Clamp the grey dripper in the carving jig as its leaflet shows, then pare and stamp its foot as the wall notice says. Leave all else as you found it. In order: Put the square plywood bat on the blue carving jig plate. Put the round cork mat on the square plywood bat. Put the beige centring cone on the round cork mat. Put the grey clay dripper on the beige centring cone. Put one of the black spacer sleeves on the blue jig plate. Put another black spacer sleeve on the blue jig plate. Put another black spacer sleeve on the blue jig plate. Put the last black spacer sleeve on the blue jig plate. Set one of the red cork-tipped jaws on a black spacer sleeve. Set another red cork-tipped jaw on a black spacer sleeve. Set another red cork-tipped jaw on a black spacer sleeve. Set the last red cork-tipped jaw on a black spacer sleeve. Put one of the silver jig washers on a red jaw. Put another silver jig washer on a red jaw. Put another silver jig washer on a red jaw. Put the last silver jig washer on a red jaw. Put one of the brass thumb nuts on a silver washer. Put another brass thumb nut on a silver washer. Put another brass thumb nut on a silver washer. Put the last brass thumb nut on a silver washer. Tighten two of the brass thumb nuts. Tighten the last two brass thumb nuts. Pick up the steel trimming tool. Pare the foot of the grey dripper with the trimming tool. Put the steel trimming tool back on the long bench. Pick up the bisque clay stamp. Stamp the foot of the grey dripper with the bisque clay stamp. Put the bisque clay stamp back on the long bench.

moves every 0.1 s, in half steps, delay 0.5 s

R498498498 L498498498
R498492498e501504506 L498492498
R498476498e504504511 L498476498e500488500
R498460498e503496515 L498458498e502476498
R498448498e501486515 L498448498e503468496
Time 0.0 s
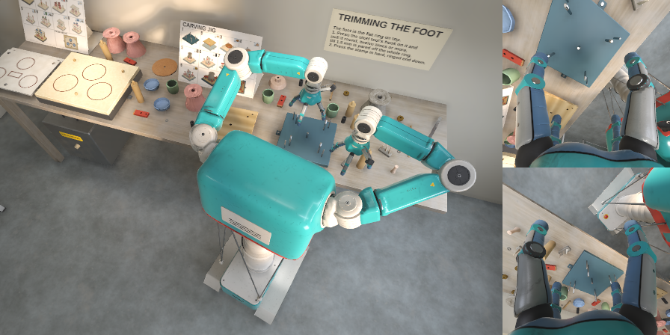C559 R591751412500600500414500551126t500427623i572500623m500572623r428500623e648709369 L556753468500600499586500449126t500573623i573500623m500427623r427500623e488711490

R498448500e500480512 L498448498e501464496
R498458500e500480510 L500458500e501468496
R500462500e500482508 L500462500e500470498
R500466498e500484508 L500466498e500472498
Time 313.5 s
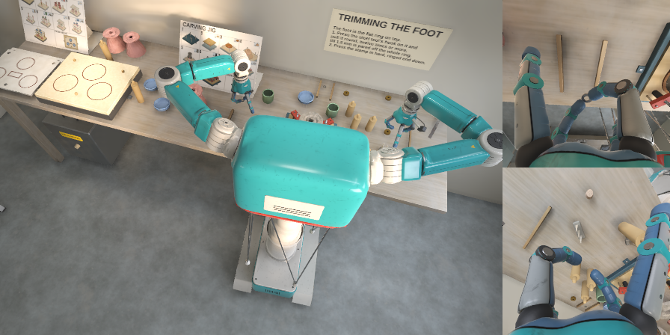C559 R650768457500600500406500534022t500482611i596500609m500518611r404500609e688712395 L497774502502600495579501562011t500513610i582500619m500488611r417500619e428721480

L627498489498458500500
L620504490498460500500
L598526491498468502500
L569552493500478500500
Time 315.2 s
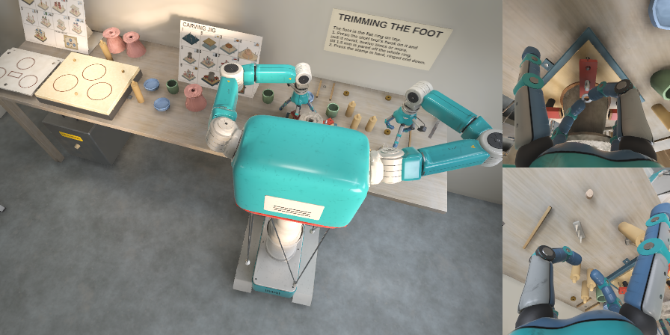C559 R650768457500600500406500534022t500482611i596500609m500518611r404500609e688712395 L554788498504600492527507596011t500513610i582500619m500488611r417500619e480733494

L498520498
L498514498
hold
hold
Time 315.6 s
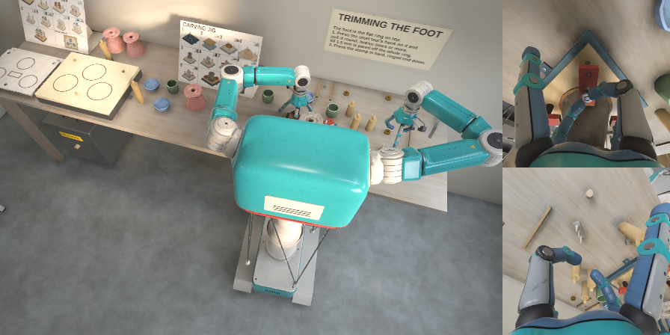C559 R650768457500600500406500534022t500482611i596500609m500518611r404500609e688712395 L554792498504600492527507596011t500513610i582500619m500488611r417500619e480735494

hold
Lt500498499m500503498r498500499
Lt500499500m500501500r499500500
Lt500502500m500498500
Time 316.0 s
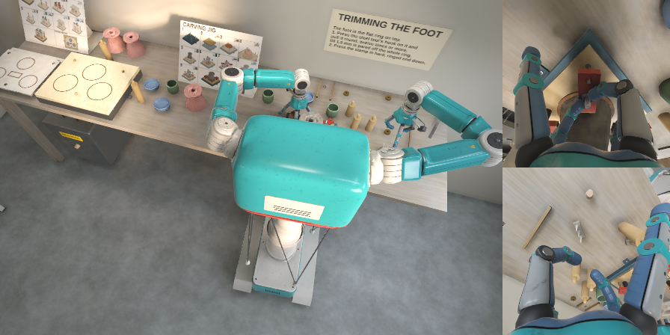C559 R650768457500600500406500534022t500482611i596500609m500518611r404500609e688712395 L554796498504600492526507596011t500513610i582500619m500488611r417500619e480737494

Lt500503500m500497500
Lt500505500m500495500
Lt500503500i507500495m500495500r494500496
Li509500494r493500495
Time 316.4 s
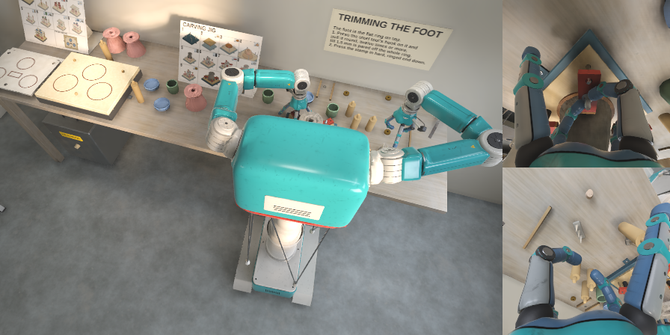C559 R650768457500600500406500534022t500482611i596500609m500518611r404500609e688712395 L554796498504600492526507596011t500513610i582500619m500488611r416500618e480737494

Li512500491r489500492
Li509500493
Lt500501501i507500495r494500496
Lr496500497
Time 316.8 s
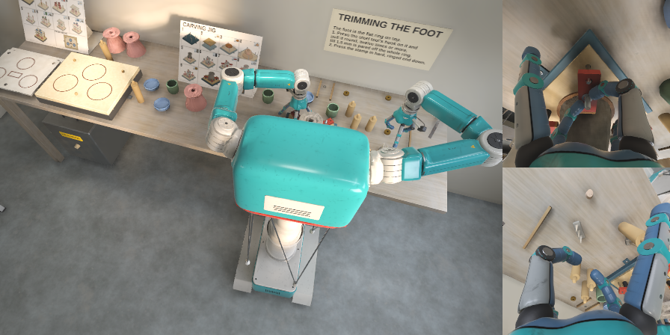C559 R650768457500600500406500534022t500482611i596500609m500518611r404500609e688712395 L554796498504600492526507596018t500516611i582500619m500485611r417500619e480737494

Lr496500497
hold
Li502500498
L500484500i502500498
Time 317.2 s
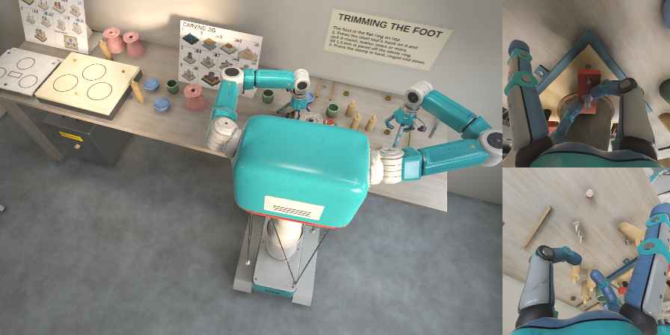C559 R650768457500600500406500534022t500482611i596500609m500518611r404500609e688712395 L554796498504600492526507596021t500517610i592500612m500483611r409500613e480737494

L497460504
L495430505r498500498
L492404509
L466404505
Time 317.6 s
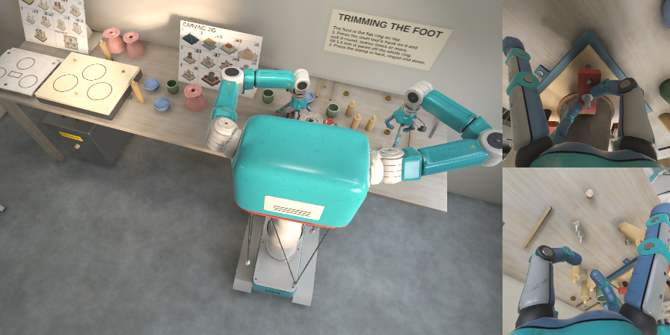C559 R650768457500600500406500534022t500482611i596500609m500518611r404500609e688712395 L554796498504600492526507596022t500518611i594500610m500483611r405500610e480737494

L423432499502500500500
L387462494504500503500
L373482491
L373492491502500502500
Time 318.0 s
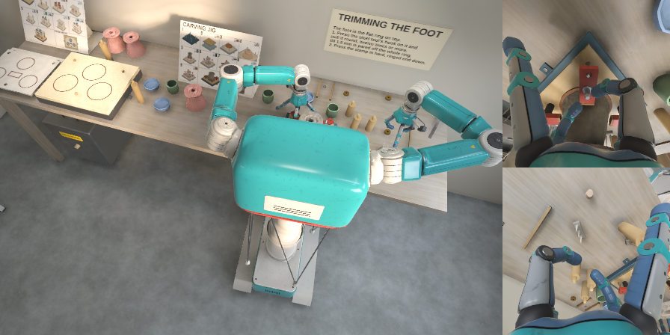C559 R650768457500600500406500534022t500482611i596500609m500518611r404500609e688712395 L554789499504600492526507596022t500518611i594500610m500483611r405500610e479733494

L373494491
L371494490504500503500
L371494490
L373494491504500503500
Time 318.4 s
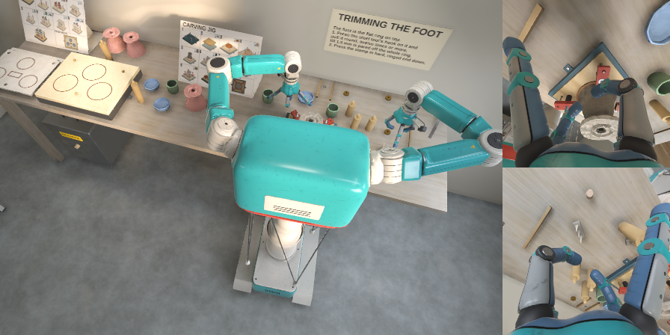C559 R650768457500600500406500534022t500482611i596500609m500518611r404500609e688712395 L539774500503600494527505596022t500518611i594500610m500483611r405500610e465724495

L373492493e398466418
L375492491502500502500e411462413
L381494492504500503500e422460409
L400496492
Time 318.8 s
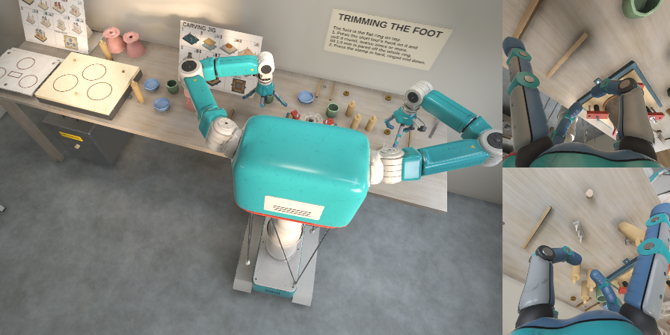C559 R650768457500600500406500534022t500482611i596500609m500518611r404500609e688712395 L508773498502600497526503596022t500518611i594500610m500483611r406500610e433721483

L424494495
L454496497502500502500
L480496498
L496498499
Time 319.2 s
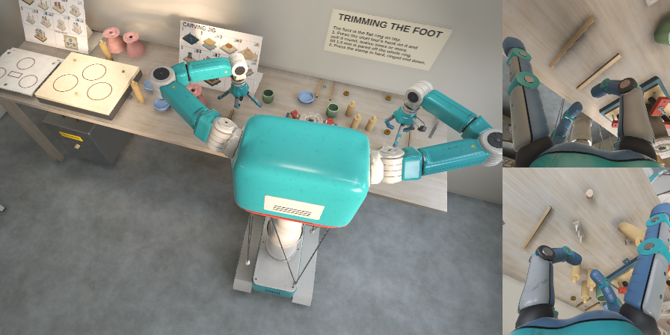C559 R650768457500600500406500534022t500482611i596500609m500518611r404500609e688712395 L485772496501600498526501596022t500518611i594500610m500483611r406500610e417715469

hold
hold
hold
hold
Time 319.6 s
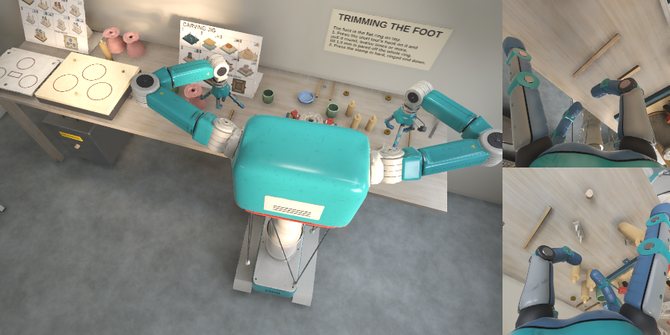C559 R650768457500600500406500534022t500482611i596500609m500518611r404500609e688712395 L468771495500600500526500596022t500518611i594500610m500483611r406500610e408709455

L500498500
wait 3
B500500502
B499500509
B498500521
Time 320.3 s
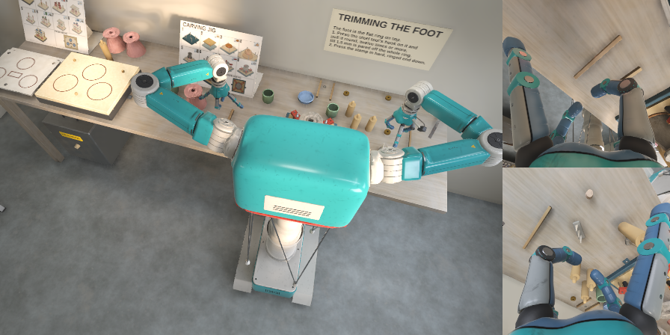C559 R650768457500600500406500534022t500482611i596500609m500518611r404500609e688712395 L467772496500600500526500596022t500518611i594500610m500483611r406500610e408709455

B498500533
R498496498 B497501542
R498498502 B496502551
L498498500 B495503561
L498498498 B495504568
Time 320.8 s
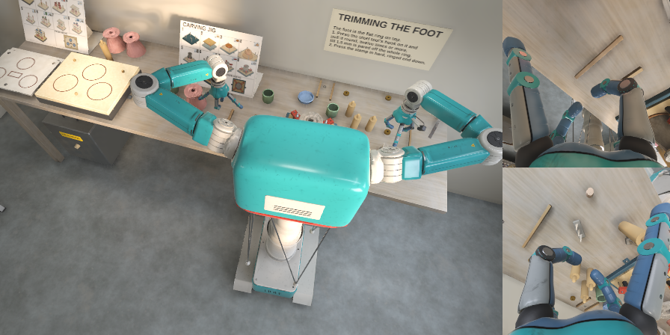C559 R649768459500600500405500531022t500482611i596500609m500518611r404500609e688712398 L465772494500600500524500597022t500518611i594500610m500483611r406500610e406709451

R500498502 B495506574
R500498502500498500500 B495508579
R498498502 L498498500 B494509584
B494511587
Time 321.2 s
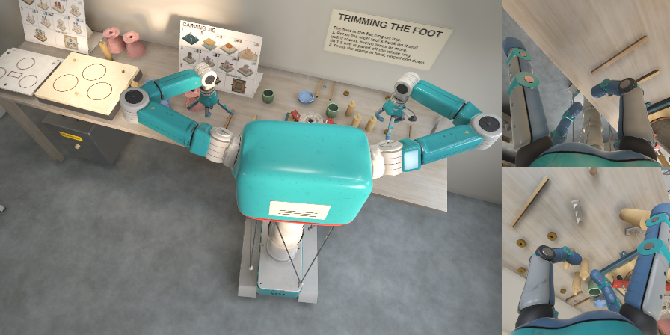C559 R640768470500600500402500520022t500482611i596500609m500518611r404500609e687712411 L454772482500600500512500599022t500518611i594500610m500483611r406500610e402709437

B494513589
B495515590
B496517589
B498519583
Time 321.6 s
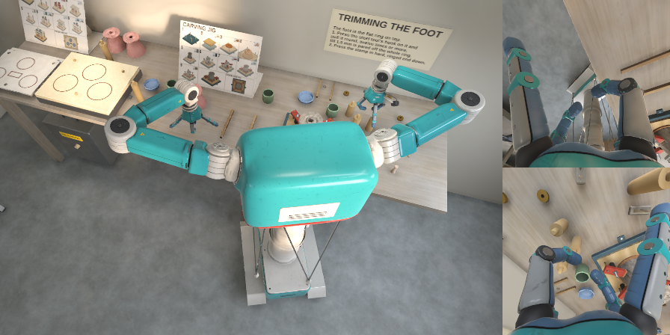C559 R621768488500600500400500496022t500482611i596500609m500518611r404500609e679712445 L437772458500600500490500599022t500518611i594500610m500483611r406500610e397709398

B498521573
R500498500 B498523561
B498524551
L500498500 B498526542
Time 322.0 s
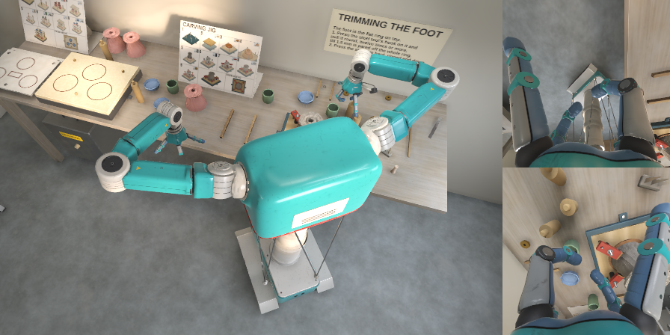C559 R599768501500600500403500474022t500482611i596500609m500518611r404500609e665712472 L427772430500600500467500595022t500518611i594500610m500483611r406500610e400709363

R500498500 B499528530
L500498502 B499528520
hold
R502498498500502500500 L502496502
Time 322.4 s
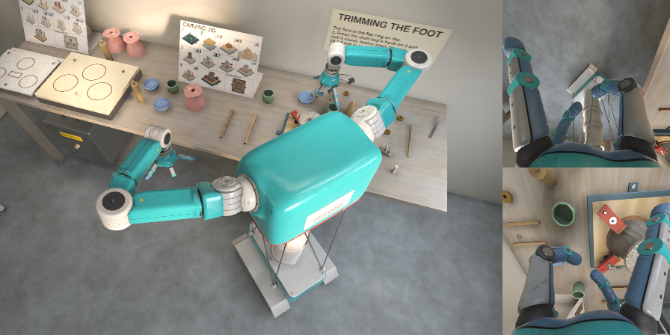C559 R578768509500600500410500457022t500482611i596500609m500518611r404500609e649712493 L422771408499600500451500587022t500518611i594500610m500483611r406500610e408709337

L502496500
hold
hold
hold
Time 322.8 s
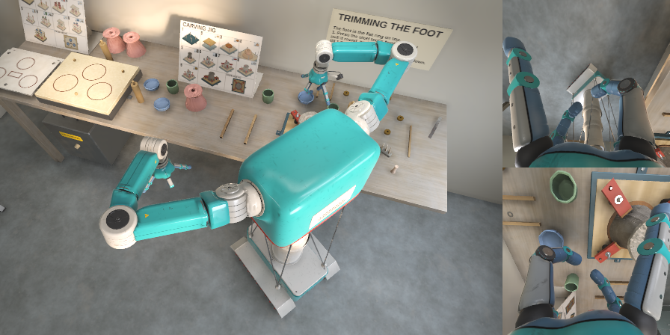C559 R571768512500600500413500451022t500482611i596500609m500518611r404500609e642712499 L421772401500600500445500584022t500518611i594500610m500483611r406500610e412709329

R511498508498514498500t500497500m500503501 B500500500
R521500518499532496500
R531502529499548494500
R540502535498562491500m500501500
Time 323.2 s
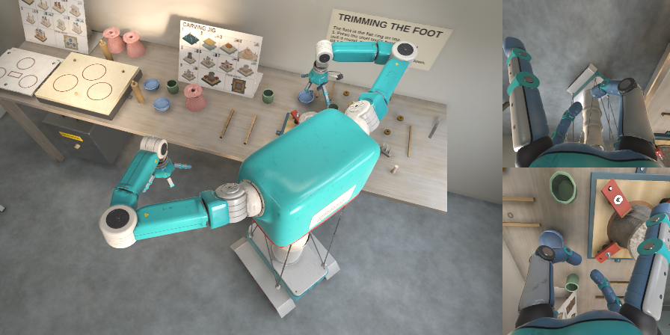C559 R571768512500600500412500452022t500482611i596500609m500518611r404500609e642712499 L421772401500600500445500584022t500518611i594500610m500483611r406500610e412709330

R545504540498570489500 L501496496
R546506544500574488500
R548504544503576486500 L500498498
R548502544503576484500
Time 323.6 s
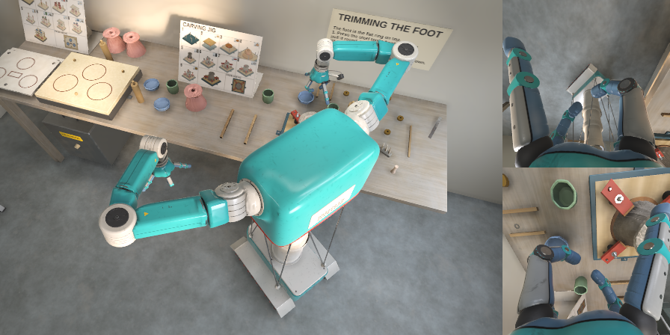C559 R575769516503600499404502471027t500480612i596500609m500520611r404500609e644711498 L421772402500600500446500584022t500518611i594500610m500483611r406500610e411709330

R548504544505576485500
R546506544507576485500
R548504544507576483500
R548502544509574484500
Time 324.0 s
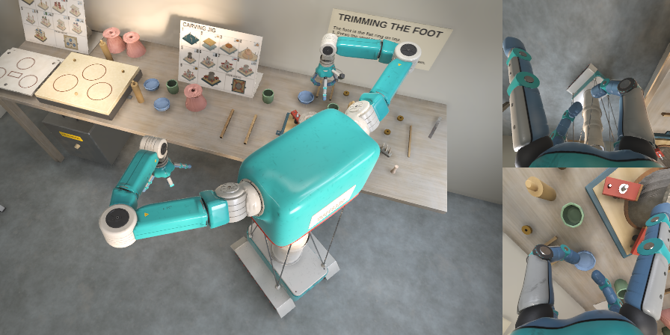C559 R584770523509599495402510518027t500479611i596500609m500520611r404500609e645711497 L421772402500600500446500584022t500518611i594500610m500483611r406500610e411709330

R550502545512574482500
R550504545512574480500
R550504545514574480500 L502498502
R551506543516574481500e488504510
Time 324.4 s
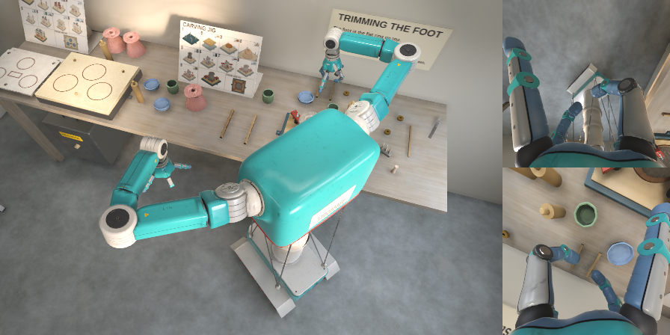C559 R594771533517598491429518568027t500479611i596500609m500520611r404500609e645712497 L421772401500600500446500584022t500518611i594500610m500483611r406500610e412709330

R551514543518572479500
R547526542518568479500
R538552534514556482500
R527576526511540488500
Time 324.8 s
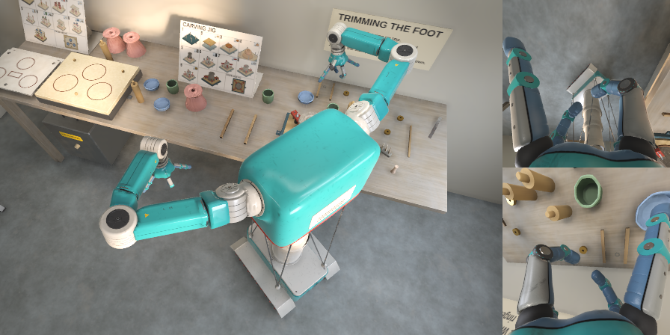C559 R605772542525596487478519596027t500479611i596500609m500520611r404500609e644714499 L421772401500600500446500584022t500518611i594500610m500483611r406500610e412709330

R516586513507522493500
R505582505
R502568500
R500550498
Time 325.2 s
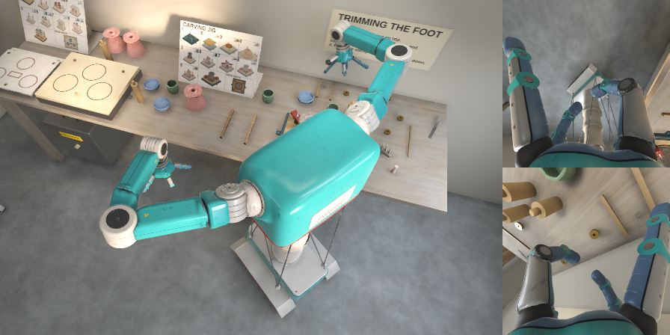C559 R615777551532594484531506595027t500479611i596500609m500520611r404500609e641716501 L421772401500600500445500584022t500518611i594500610m500483611r406500610e411709330

R500526498502500500500
hold
R500496498500500500500
hold
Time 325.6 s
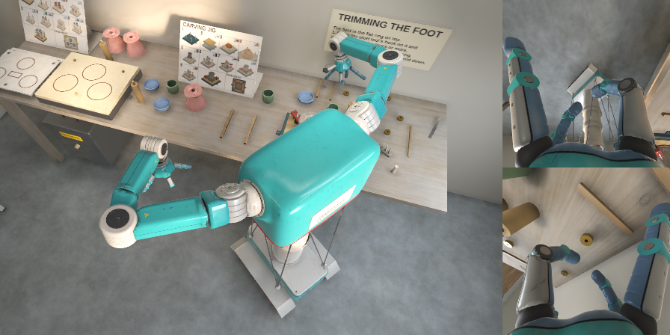C559 R618797554534593483545500590027t500479611i596500609m500520611r404500609e637727504 L421772401500600500445500584022t500518611i594500610m500483611r406500610e412709330

R500500500
R502514502
R505526503
R505530503
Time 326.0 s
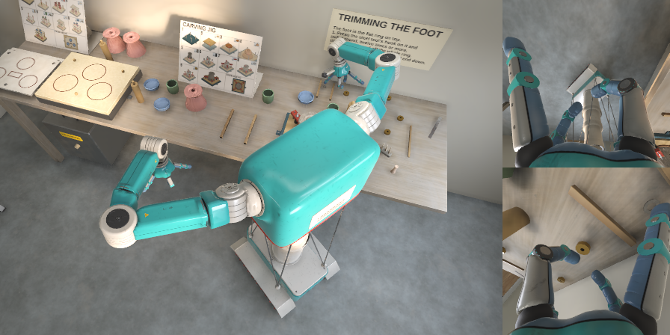C559 R618800554534593483545500589027t500479611i596500609m500520611r404500609e636728504 L421772401500600500445500584022t500518611i594500610m500483611r406500610e412709330

R504524501
R501516496
R501508494
R505504487
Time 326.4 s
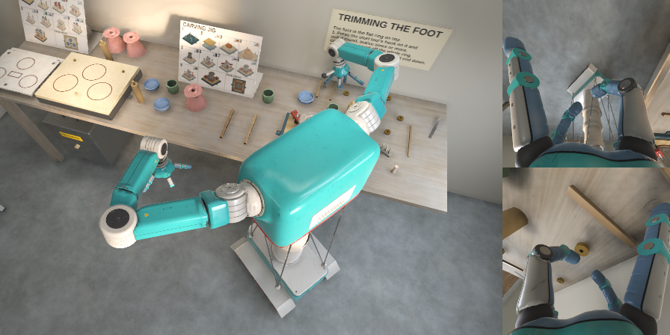C559 R618803554534593483545500589027t500479611i596500609m500520611r404500609e636729504 L421772401500600500445500584022t500518611i594500610m500483611r406500610e412709330

R506502481
R507500475
R507498475
R506492479i497500503
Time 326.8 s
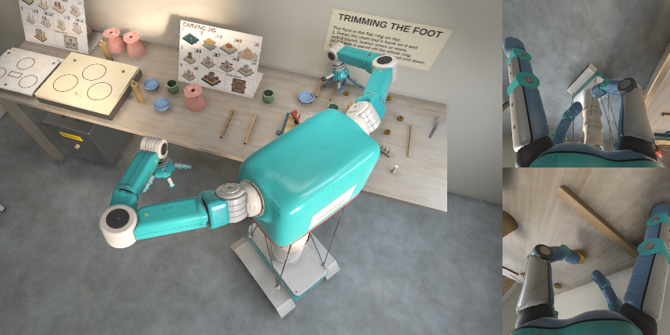C559 R619807554534593483545500589027t500479611i597500608m500520611r404500609e635732505 L421772401500600500445500584022t500518611i594500610m500483611r406500610e412709330

R503482484
R502468490
R501460496i499500500
R502470498
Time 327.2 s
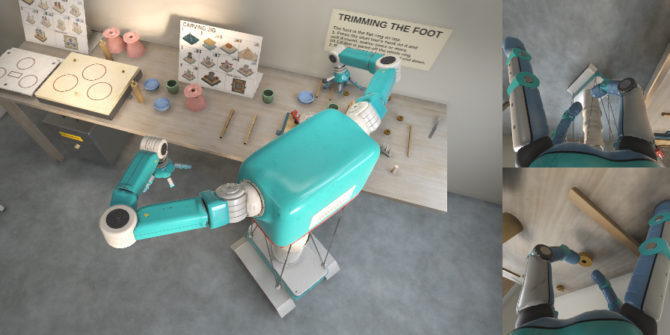C559 R620808550533593484545500590027t500479611i598500607m500520611r404500609e639730503 L421772401500600500445500584022t500518611i594500610m500483611r406500610e411709330

Ri501500499
Ri502500498
R500498500i502500498
Ri503500497
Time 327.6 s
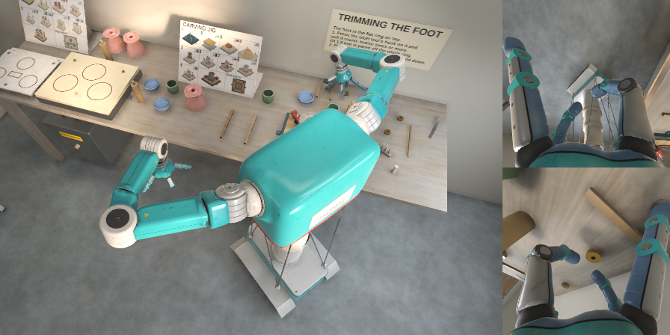C559 R620802548534593483545500590027t500479611i596500609m500520611r404500609e641727501 L421772401500600500445500584022t500518611i594500610m500483611r406500610e411709330

Ri502500498
R491500504501494506500i502500498
R473506513501486516500e493496505
R459512522503478523500e491504506
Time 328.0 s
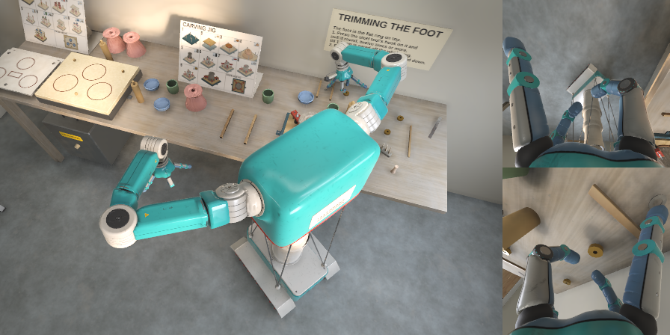C559 R620801548534593483545500590027t500479611i594500611m500520611r404500609e641726501 L421772401500600500445500584022t500518611i594500610m500483611r406500610e412709330

R452514527505472527500i502500498
R448516526506468530500i504500496
R447516528509468528500
R450514527509470526500
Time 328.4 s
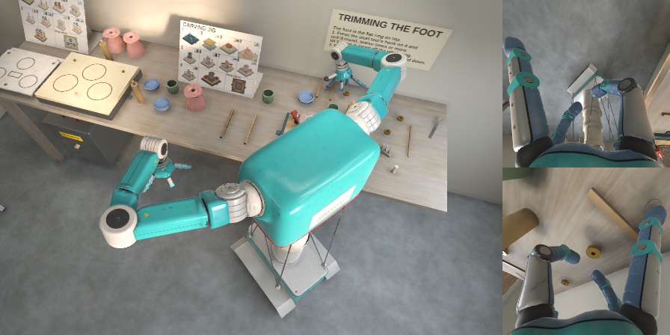C559 R619802549531594484542501591027t500479611i592500612m500520611r404500609e641726501 L421772401500600500445500584022t500518611i594500610m500483611r406500610e412709330

R454512523510474522500
R468508516509482516500
R487504505
R498498500502498502500
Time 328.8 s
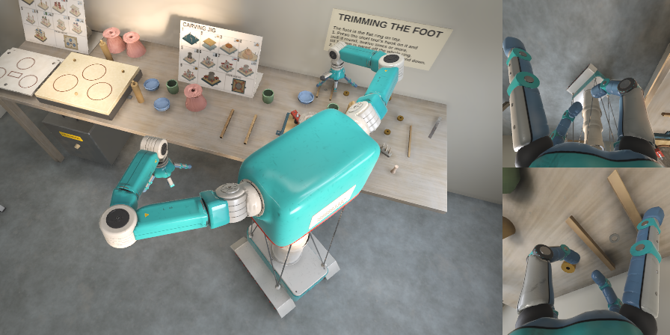C559 R606806556512599494518504598027t500479611i592500612m500520611r404500609e639729502 L421772401500600500445500584022t500518611i594500610m500483611r406500610e412709330

hold
hold
R500516500
R500532500
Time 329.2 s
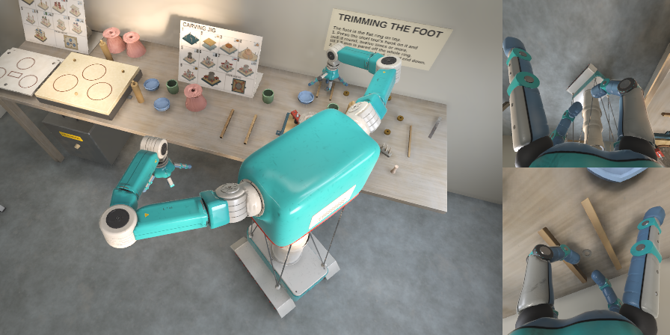C559 R599809560500600500505500600027t500479611i592500612m500520611r404500609e638732503 L421772401500600500445500584022t500518611i594500610m500483611r406500610e412709330

R500538498
R500530498
R500516498
hold
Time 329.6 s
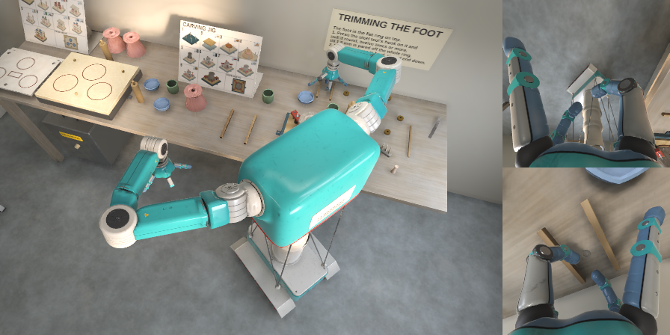C559 R599809560500600500504500600027t500479611i592500612m500520611r404500609e638731503 L421772401500600500445500584022t500518611i594500610m500483611r406500610e412709330

Ri504500496
R500502500i505500495
Rt500504500i504500496m500496500
Rm500495500
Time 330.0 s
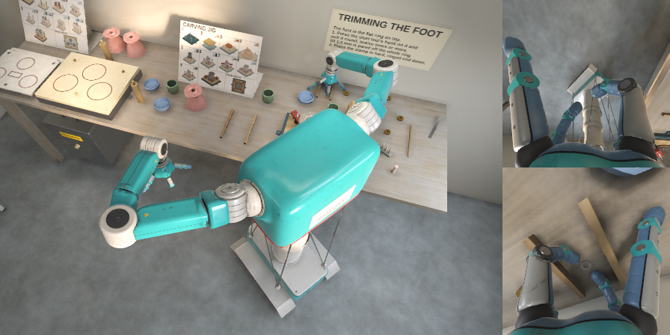C559 R599816560500600500504500600027t500479611i592500612m500520611r404500609e637736503 L421772401500600500445500584022t500518611i594500610m500483611r406500610e412709330

Ri503500497
Rt500503501m500495501
Rt500503501m500496501
Rt500503501m500495501
Rt500504500m500495500
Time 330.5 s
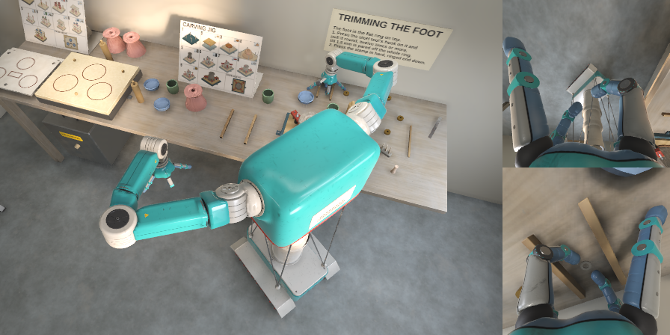C559 R599816560500600500504500600025t500481611i593500611m500519611r404500609e636736503 L421772401500600500445500584022t500518611i594500610m500483611r406500610e412709330

Rt500504500m500495500
Rt500504500m500495500
Rt500500499m500498499
Rt500502498i501500499m500495496r502500501
